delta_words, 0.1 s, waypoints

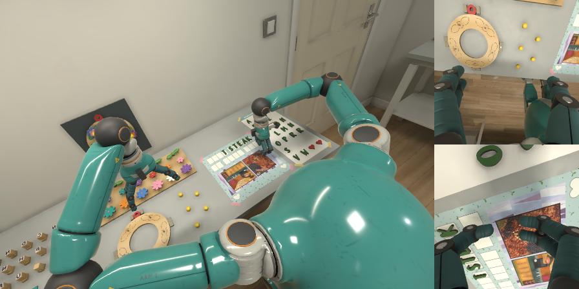R 96 690 648, 1 100 0, 30 -1 -96, 36, tips 0 -27 130, 12 26 131, -12 25 130. L -274 482 332, 1 100 0, 83 -1 56, 126, tips 0 75 145, 12 -74 147, -12 -74 147. Base. Camera 717, -12 69 71, 99 17 0

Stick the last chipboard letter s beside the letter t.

R right 70 down 1 near 4 ccw 3 open 1t500500500i500499500m500500500 L down 1 tipleft 1 B500500500
